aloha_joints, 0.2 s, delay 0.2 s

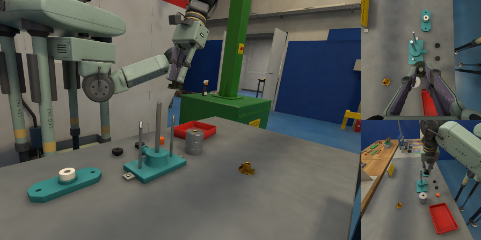R joints -58 109 57 100 48 103 45, 619 -53 242, -8 -34 -94, -97 25 -1, 18. Torso joints 604. Base. Camera 899 -559 273, -44 86 -27, 88 47 7
[-1.007, 1.895, 0.996, 1.747, 0.831, 1.793, 0.782, 0.15, 0.604, 0.000, 0.000, 0.000]

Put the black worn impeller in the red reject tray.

[-1.217, 1.860, 1.003, 1.731, 0.819, 1.876, 0.994, 0.00, 0.605, 0.000, 0.000, 0.000]
